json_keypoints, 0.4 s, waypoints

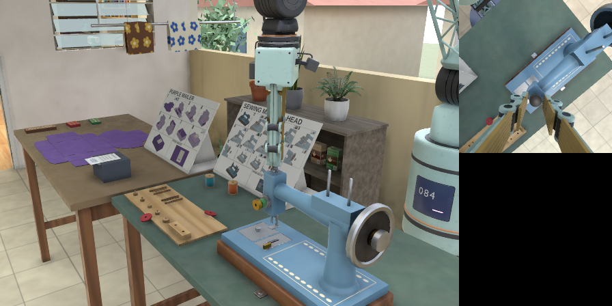R 731 -71 294, 0 0 -100, 76 65 0, 35. Base. Camera 1348 634 610, -54 -78 -32, -82 57 -1
{"arm": {"points": [730.5, -70.6, 414.1, 709.7, -88.6, 294.1, 751.3, -52.8, 294.1]}, "base": [0.0, 0.0, 0.000]}

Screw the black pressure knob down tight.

{"arm": {"points": [730.1, -69.9, 414.2, 725.2, -97.3, 294.3, 735.8, -43.4, 294.1]}, "base": [0.1, 0.1, 0.001]}
